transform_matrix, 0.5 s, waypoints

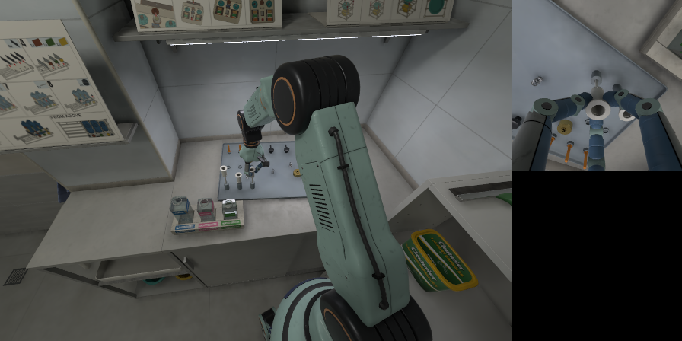R 538 2 946, -1 0 -100, 26 97 0, 15, tips 0 -15 146, 15 9 146, -13 7 146. Base. Camera 42 182 1561, 61 -24 -76, -37 -93 0
matrix: -0.966 0.258 -0.010 0.538 0.258 0.966 0.001 0.002 0.011 -0.001 -1.000 0.946; gripper: 0.015; thumb: 0.000 -0.015 0.146; index: 0.015 0.009 0.146; middle: -0.013 0.007 0.146
base: 0.000 0.000 0.000

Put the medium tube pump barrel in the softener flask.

matrix: -0.981 0.195 -0.008 0.528 0.195 0.981 -0.004 0.031 0.007 -0.005 -1.000 1.046; gripper: 0.000; thumb: 0.000 -0.006 0.141; index: 0.002 0.001 0.139; middle: 0.000 0.000 0.139
